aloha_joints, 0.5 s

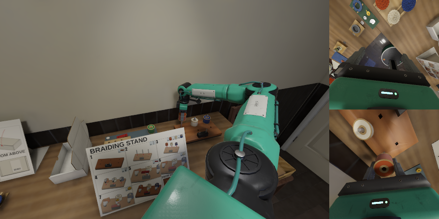R joints 79 93 -94 88 -89 75 -33, 429 -705 131, 1 0 -100, -46 89 0, 49. L joints 113 51 -100 89 104 -97 38, 624 336 376, 0 0 -100, 0 -100 0, 110. Torso joints 734. Base. Head -53 35. Camera 108 -72 682, 49 -65 -58, -80 -60 0
[1.964, 0.886, -1.752, 1.555, 1.816, -1.700, 0.665, 1.00, 1.387, 1.623, -1.640, 1.531, -1.549, 1.310, -0.574, 0.45, 0.734, 0.000, 0.000, 0.000, -0.927, 0.611]

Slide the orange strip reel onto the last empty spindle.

[1.965, 0.886, -1.752, 1.556, 1.816, -1.700, 0.665, 1.00, 1.368, 1.613, -1.653, 1.520, -1.545, 1.279, -0.576, 0.36, 0.734, 0.000, 0.000, 0.000, -0.926, 0.611]
